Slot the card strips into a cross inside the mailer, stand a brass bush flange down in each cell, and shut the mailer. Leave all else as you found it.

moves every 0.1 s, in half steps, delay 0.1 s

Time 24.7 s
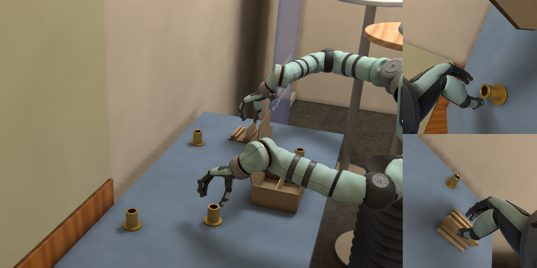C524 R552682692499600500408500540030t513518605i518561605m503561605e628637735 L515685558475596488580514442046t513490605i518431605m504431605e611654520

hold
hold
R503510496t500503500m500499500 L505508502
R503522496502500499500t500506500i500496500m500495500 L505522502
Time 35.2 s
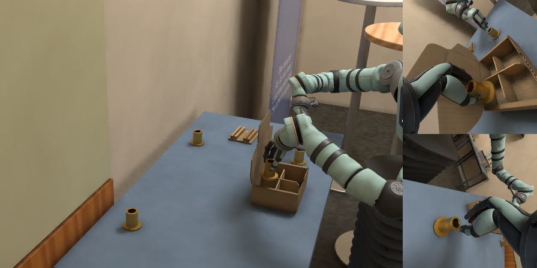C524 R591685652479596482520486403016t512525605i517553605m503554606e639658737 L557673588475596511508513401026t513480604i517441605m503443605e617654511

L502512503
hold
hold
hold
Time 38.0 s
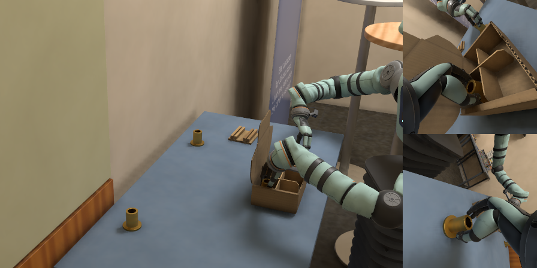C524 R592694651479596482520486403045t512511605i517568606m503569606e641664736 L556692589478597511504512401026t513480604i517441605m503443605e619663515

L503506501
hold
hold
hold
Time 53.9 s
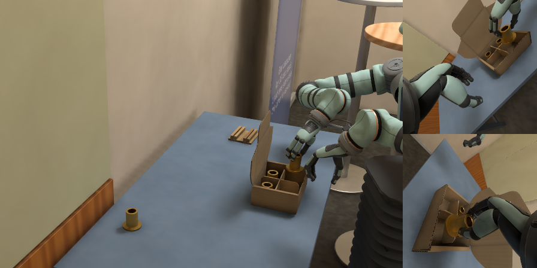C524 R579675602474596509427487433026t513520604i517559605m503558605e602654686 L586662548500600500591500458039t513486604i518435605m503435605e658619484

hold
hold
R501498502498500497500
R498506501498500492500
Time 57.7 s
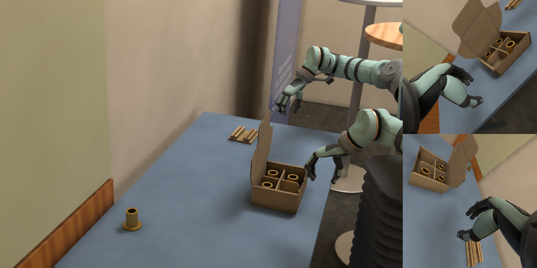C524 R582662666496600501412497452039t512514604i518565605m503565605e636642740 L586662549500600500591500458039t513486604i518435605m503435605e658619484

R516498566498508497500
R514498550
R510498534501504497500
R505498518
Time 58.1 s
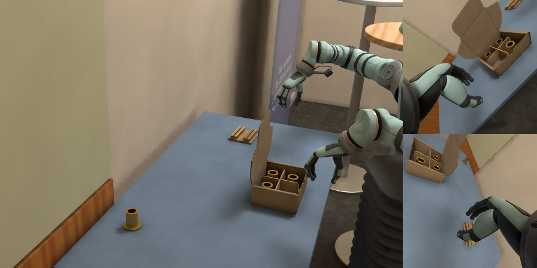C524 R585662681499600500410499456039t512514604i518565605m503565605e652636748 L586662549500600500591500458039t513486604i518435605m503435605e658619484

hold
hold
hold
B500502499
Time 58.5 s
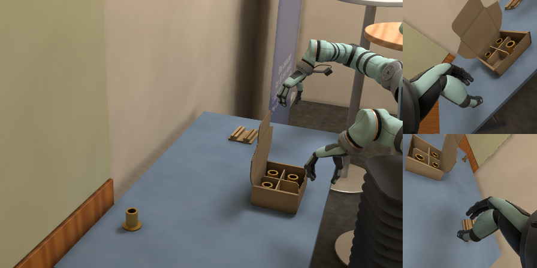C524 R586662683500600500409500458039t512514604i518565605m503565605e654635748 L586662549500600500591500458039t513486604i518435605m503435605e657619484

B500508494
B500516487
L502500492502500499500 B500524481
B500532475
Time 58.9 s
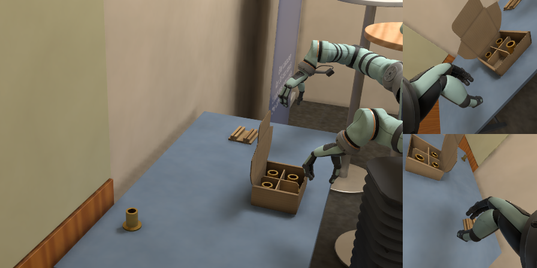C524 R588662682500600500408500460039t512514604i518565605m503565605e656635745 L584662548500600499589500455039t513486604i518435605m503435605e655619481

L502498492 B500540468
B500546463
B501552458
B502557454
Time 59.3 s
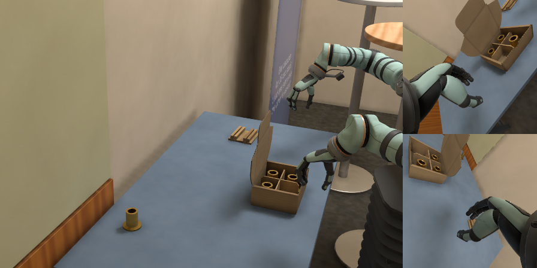C524 R595662673500600500405500470039t512514604i518565605m503565605e668635731 L577662540500600500584500447039t513486604i518435605m503435605e642619468

B502562451
B501565448
B502568446
B502569445
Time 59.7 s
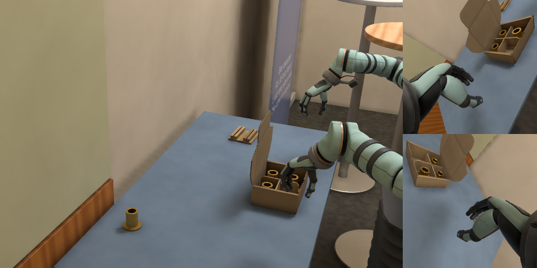C524 R603662660500600500401500485039t512514604i518565605m503565605e684635707 L565662531500600500575500434039t513486604i518435605m503435605e619619451

B502570444
B502569445
B502567447
B502564449
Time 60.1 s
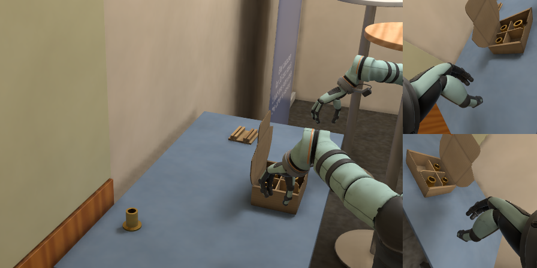C524 R609662644500600500400500502039t512514604i518565605m503565605e698635676 L550662522500600500563500422039t513486604i518435605m503435605e590619435

B502560452
B501555456
B501549460
B501544465
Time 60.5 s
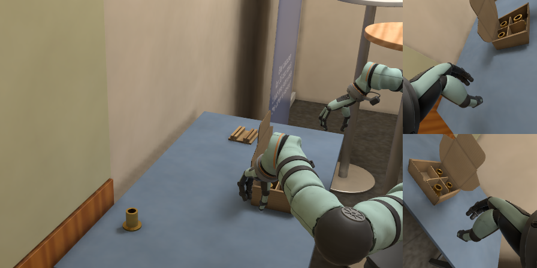C524 R612662629500600500401500516039t512514604i518565605m503565605e705635648 L537662518500600500551500414039t513486604i518435605m503435605e562619425

B500537471
B500529477
B500521483
B500513490
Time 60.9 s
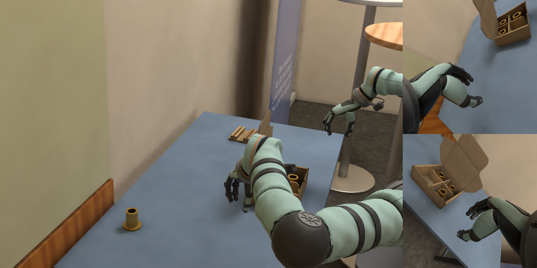C524 R613662620500600501403500524039t512514604i518565605m503565605e707635630 L528662516500600500544500410039t513486604i518435605m503435605e545619422

hold
hold
L502496503t500501500i500499500m500499500
L490500506501498502500t500504500i500496500m500496500
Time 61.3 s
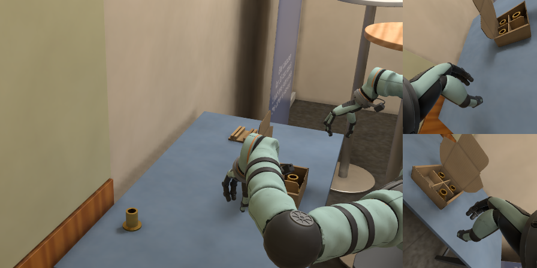C524 R614662620500600500403500526039t512514604i518565605m503565605e708635626 L528662516500600500543500410039t513486604i518435605m503435605e541619421

L474506510499496503500
L457510517500496504500
L446510526499496507500t500501500
L436514533500494509500
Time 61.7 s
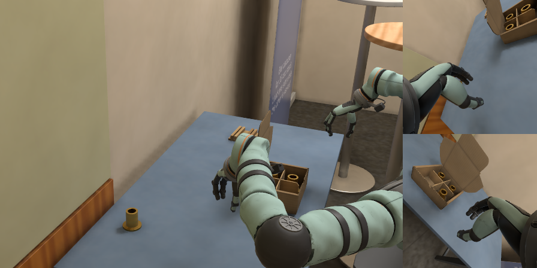C524 R614662620500600500403500525039t512514604i518565605m503565605e707635626 L520664519498600500545501411046t513490604i518431605m503432605e538624424

L427516538500492509500
L421516539500492512500
L419516540500492512500
L419518540501490511500
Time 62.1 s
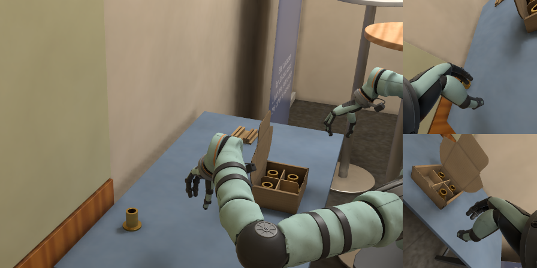C524 R614662620500600500403500525039t512514604i518565605m503565605e707635626 L503668528492600499550503413046t513490604i518431605m503431605e532634434

L419518540501490511500
L419518540501492513500
L418516541501492513500
L418518541501490513500
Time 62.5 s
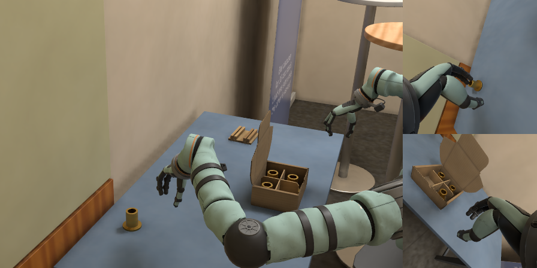C524 R614662620500600500403500526039t512514604i518565605m503565605e708635626 L485672537485599498555506417046t513490604i518431605m503431605e528641448

L419518540501490513500
L421516539500492512500
L426516536500492512500
L440520529501492511500
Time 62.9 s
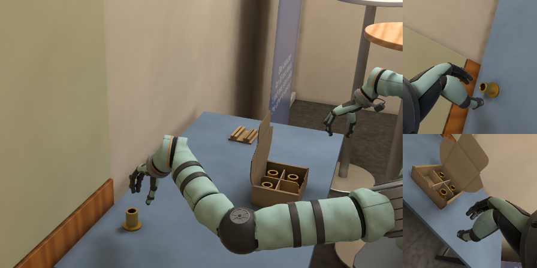C524 R614662620500600500403500526039t512514604i518565605m503565605e708635626 L466677546479598496560509420046t513490604i518431605m503431605e526646464

L455524523501494511500
L475526512500496509500
L492524502501496506500
L499514498
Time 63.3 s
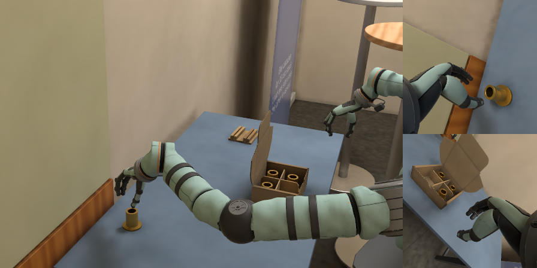C524 R614662620500600500403500525039t512514604i518565605m503565605e708635626 L458683550474596495562512423046t513490604i518431605m503431605e527648475

hold
hold
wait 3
L500496496
hold
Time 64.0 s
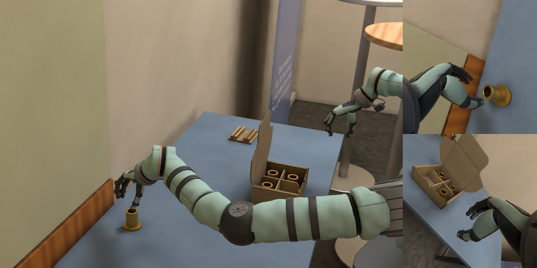C524 R614662620500600500403500525039t512514604i518565605m503565605e708635626 L458685550473596495563514423046t513490604i518431605m503431605e527649475

L501496497
hold
L502496499
L503498498
L511506499
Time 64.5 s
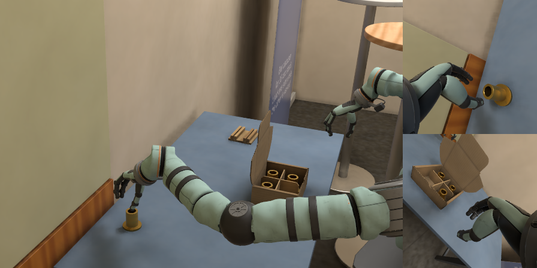C524 R614662620500600500403500525039t512514604i518565605m503565605e708635626 L457684550473596495563514423046t513490604i518431605m503431605e527649475

L517516497
L516526496
L511534496
L506530499
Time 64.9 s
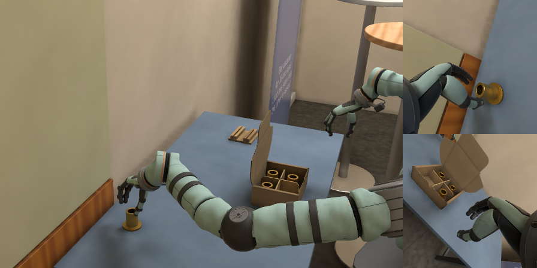C524 R614662620500600500403500525039t512514604i518565605m503565605e708635626 L460689550473596495563514423046t513490604i518431605m503431605e528651473

L503522498
L503510498
L503502498
hold
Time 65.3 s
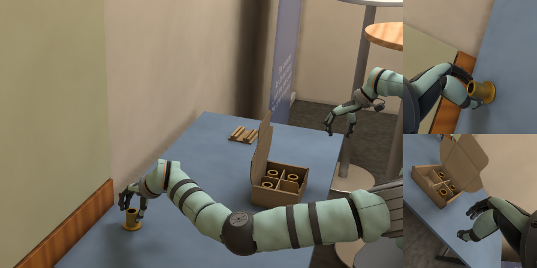C524 R614662620500600500403500525039t512514604i518565605m503565605e708635626 L460694550473596495563514423046t513490604i518431605m503431605e528654473

hold
Lt500497500i500503500m500502500
Lt500491500i500508500m500508500
Lt500488500i500512500m500512500
Lt500489500i500513500m500512500
Lt500498500i500504500m500505500
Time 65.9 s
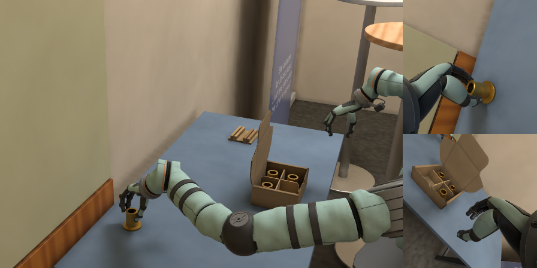C524 R614662620500600500403500525039t512514604i518565605m503565605e708635626 L460694550473596495563514423032t513483604i518439606m503439605e528654473

Lt501496499i500503499m500498500
Lt501489497i500506497m501499499
Lt502485496i500509497m501501498
hold
L502492499t502485496i499513497m500505499
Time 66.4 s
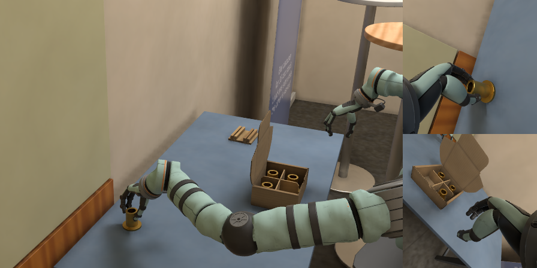C524 R614662620500600500403500525039t512514604i518565605m503565605e708635626 L460694550473596495563514423027t513480604i518441605m504441604e528654473

L502486499
L502476499
L502464499
L503444498500502500500
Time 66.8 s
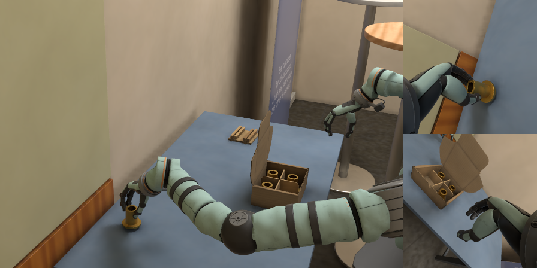C524 R614662620500600500403500525039t512514604i518565605m503565605e708635626 L460691550473596495563513423026t513480604i518441605m504442605e528653473

L510428497498504501500
L530424497500510500500
L553428496500514500500
L578452496500512500500
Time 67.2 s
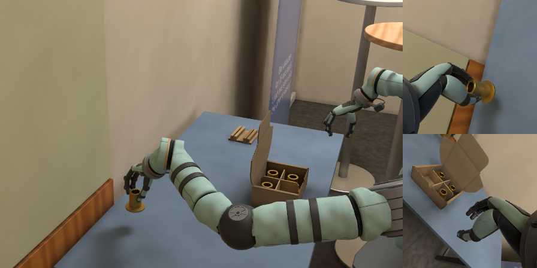C524 R614662620500600500403500525039t512514604i518565605m503565605e708635626 L465677550472596496558514420026t513480604i518441605m504443605e527648470

L596478495500512500500
L603492496499512498500e502498458
L603494496501512497500
L603496496501512497500
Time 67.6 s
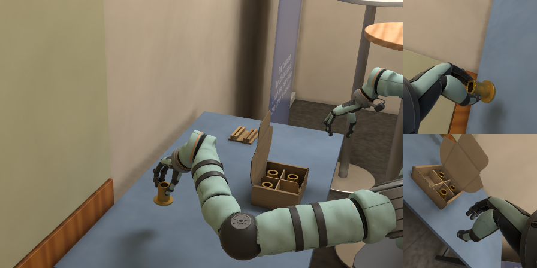C524 R614662620500600500403500525039t512514604i518565605m503565605e708635626 L485673549471596498551514415026t513480604i518441605m504443605e526646460

L605496495499512498500
L605494495499512498500
L603496496499510498500
L603496496499510498500
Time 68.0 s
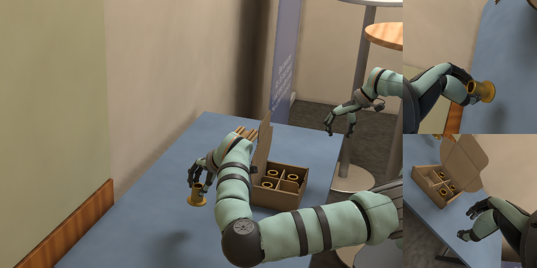C524 R614662620500600500403500525039t512514604i518565605m503565605e708635626 L507672549471596501543514411026t513480604i518441605m503443605e527646454

L604496497499512498500
L602496503501512497500
L602496510501512497500
L599496523499512498500
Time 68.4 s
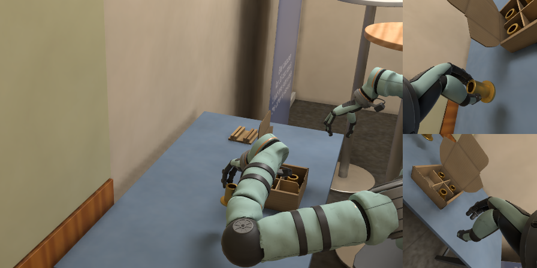C524 R614662620500600500403500525039t512514604i518565605m503565605e708635626 L529672549472596504536514408026t513480604i518441605m503443605e527647455

L594494537499512498500
L586496553499514498500
L579496564500514500500
L573496569500512500500t500485496
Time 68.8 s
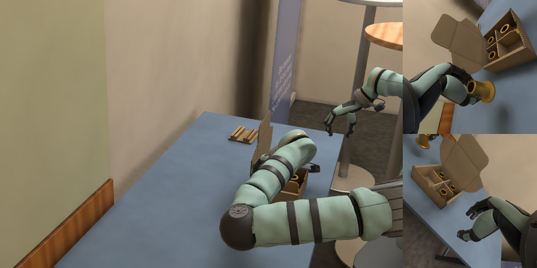C524 R614662620500600500403500526039t512514604i518565605m503565605e707635626 L549672559473596506526513404026t513480604i518441605m503443605e527649470

L568494570502510499500
L567494571502510499500
L564496565502512499500
L556498556502510499500
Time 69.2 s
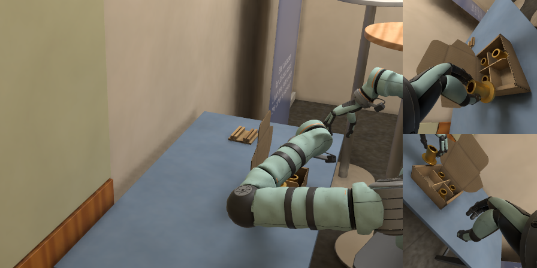C524 R614662620500600500403500526039t512514604i518565605m503565605e708635626 L564672575473596508519513403026t512480604i518441605m503443605e531650492

L543500545502508499500
L526510527502506499500
L513516511502506499500
L503510501
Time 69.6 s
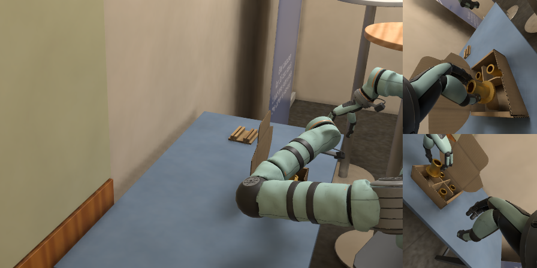C524 R614662620500600500403500525039t512514604i518565605m503565605e708635626 L572675584474596509513513402026t512480604i518441605m503443605e537651503

hold
L501496497
hold
L501496497
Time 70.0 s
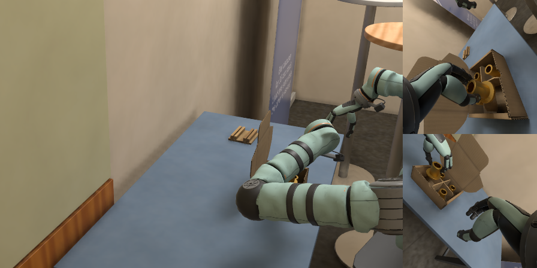C524 R614662620500600500403500525039t512514604i518565605m503565605e708635626 L572676585474596510512513402025t512480604i518441605m503443605e537652503

L499498494499500494500
L498502492499500489500
L496518493499500489500t502485496
L496534493498500492500
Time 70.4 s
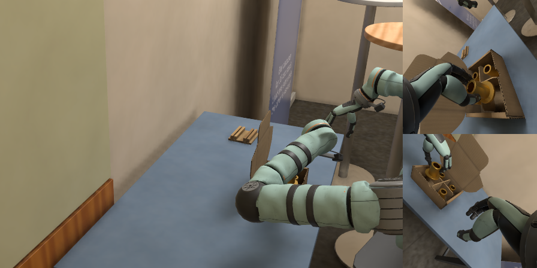C524 R614662620500600500403500525039t512514604i518565605m503565605e708635626 L572677584479597509513512402025t512480604i518441605m503443605e537653502

L499544494
L500550496499500498500
L501544497
L501532497
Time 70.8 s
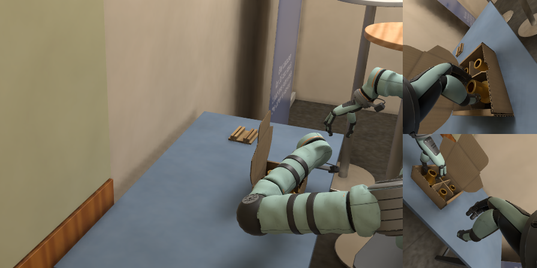C524 R614662620500600500403500525039t512514604i518565605m503565605e708635626 L571688584482598508513510401026t512480604i518441605m503443605e538659499

L503520496
L501512497
L501504497
hold
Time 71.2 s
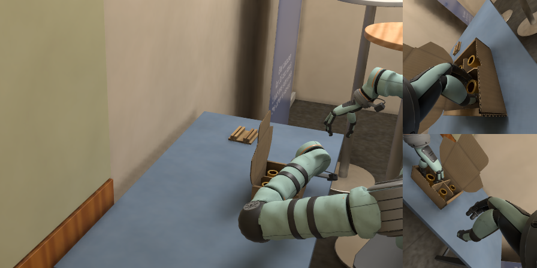C524 R614662620500600500403500525039t512514604i518565605m503565605e708635626 L571693584482598508513510401025t512480604i518441605m503443605e539663497

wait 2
L501500497t501492499i499506499m500501500
Lt501500500i500501500m500501500
Lt500501500i500499500m500499500
L499496498t500501500i500498500m500498500
L500480496t500502500i500498500m500497500
L500460496502500499500t500502500i500497500m500497500
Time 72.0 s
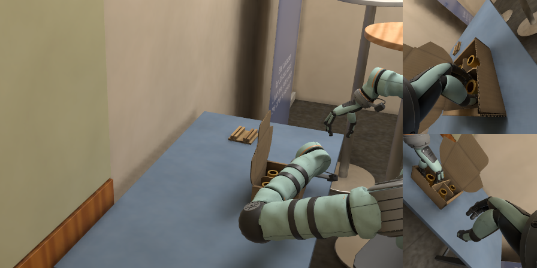C524 R614662620500600500403500525039t512514604i518565605m503565605e708635626 L571693584482598508513510401029t512482604i518439606m503442605e539663497

L498444497505496493500t500504500i500496500m500495500
L495438491508494486500
L487438480512490480500m500497500
L480444468515486473500t501501500
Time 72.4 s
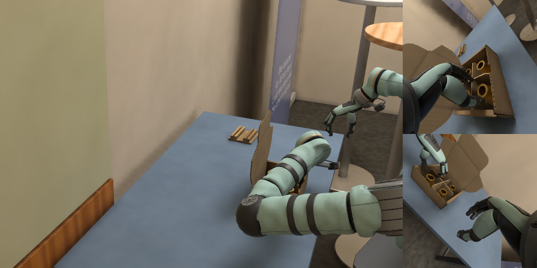C524 R614662620500600500403500525039t512514604i518565605m503565605e708635626 L571683583487599511516513402037t512485604i518435606m503437605e537659497

L471456452516486471500
L463466441516486471500
L458474432517486470500
L457478430517486470500
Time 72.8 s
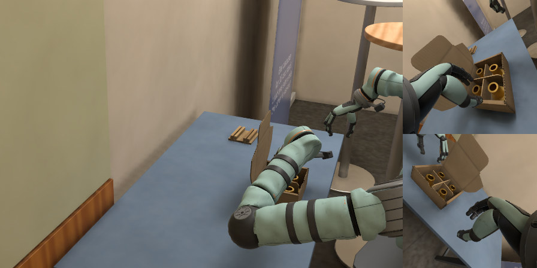C524 R614662620500600500403500525039t512514604i518565605m503565605e708635626 L565673574507597522530519407039t513486604i518435606m503435605e532659483

L452480435516486471500
L447484442516486471500
L444488453516486471500
L440490462516486471500e520516425
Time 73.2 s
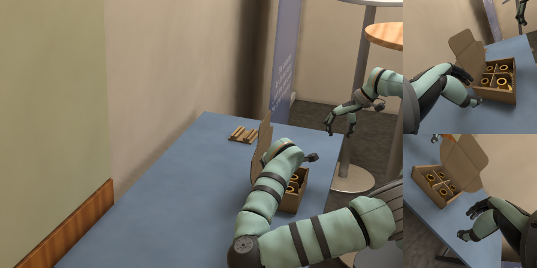C524 R614662620500600500403500525039t512514604i518565605m503565605e708635626 L555669561525590536544523413039t513486604i518435606m503435605e531661459

L434492475517484470500
L429494487517484470500
L426498498516486471500
L423500506517486472500
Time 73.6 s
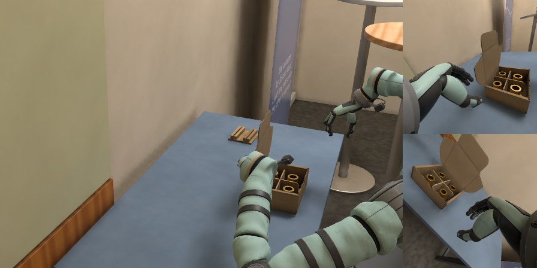C524 R614662620500600500403500525039t512514604i518565605m503565605e708635626 L541667556540577551559521422039t513486604i518435606m503435605e535664445

L422502511518484471500
L419502515517484470500
L420502517516484471500
L422500516517484472500
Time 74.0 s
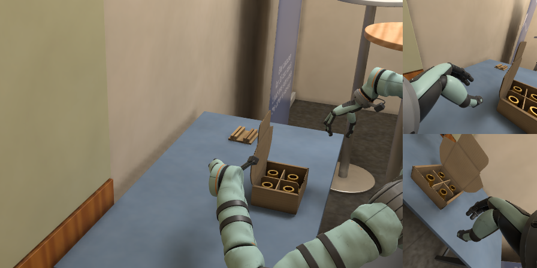C524 R614662620500600500403500525039t512514604i518565605m503565605e708635626 L524667558549559564571516431039t513486604i518435606m503435605e537668446

L424500515517484472500
L426502516517486472500
L435502515514488476500
L447500511512488480500
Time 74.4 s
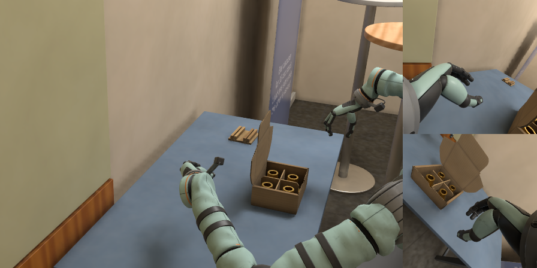C524 R614662620500600500403500525039t512514604i518565605m503565605e708635626 L506667562553539576580507441039t513486604i518435606m503435605e537671453

L461500508507490484500
L473498506506494490500
L488498502504496495500
L498498501
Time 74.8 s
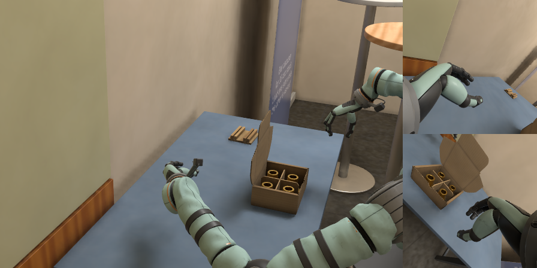C524 R614662620500600500403500525039t512514604i518565605m503565605e708635626 L497667565552527581584500446039t513486604i518435606m503435605e537673459

hold
hold
B499498502
B496490508
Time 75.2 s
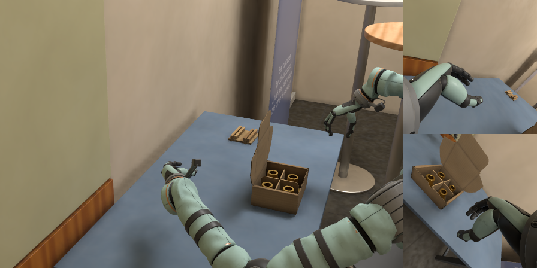C524 R614662620500600500403500525039t512514604i518565605m503565605e708635626 L496667565551526582585500447039t513486604i518435606m503435605e537673459

B493479516
B490467525
B486457532
B484449538
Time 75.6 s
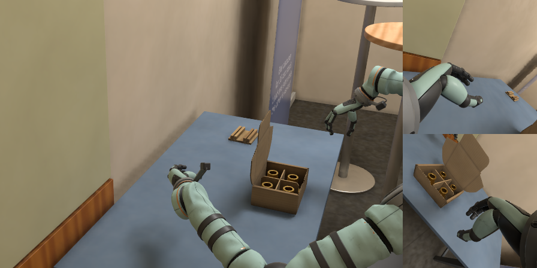C524 R616662623501600501402500520039t512514604i518565605m503565605e710635633 L502667561546526585588500452039t513486604i518435606m503435605e547673459

L505494502 B483444542
B482441545
B482440546
B482441545
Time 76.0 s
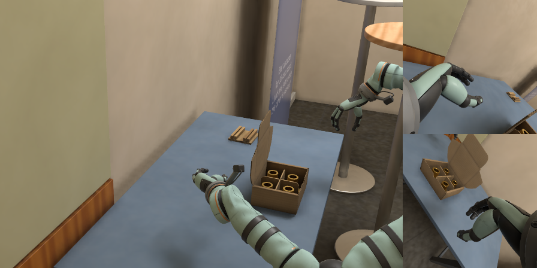C524 R622662633500600500400500507039t512514604i518565605m503565605e713635654 L517667556535526590593500464039t513486604i518435606m503435605e574673460

B483445542
B485451537
B487459531
B490468524
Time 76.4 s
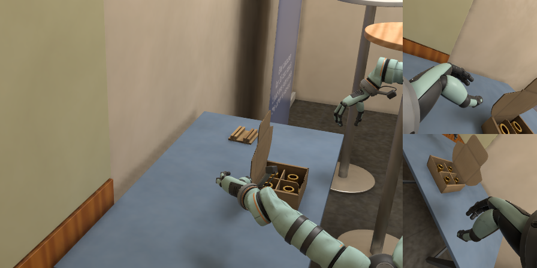C524 R627662643500600500400500494039t512514604i518565605m503565605e713635675 L532667554523526594597500476039t513486604i518435606m503435605e600673465

B493479515
B497491506
hold
hold
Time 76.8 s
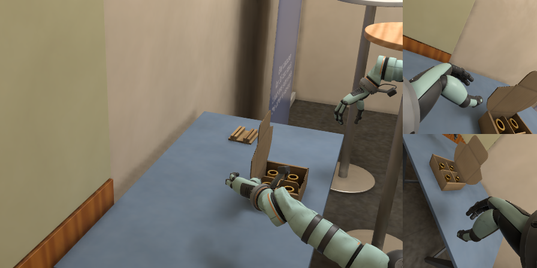C524 R628662646500600500400500491039t512514604i518565605m503565605e713635683 L536667553520526594598500480039t513486604i518435606m503435605e611673468

hold
hold
hold
hold
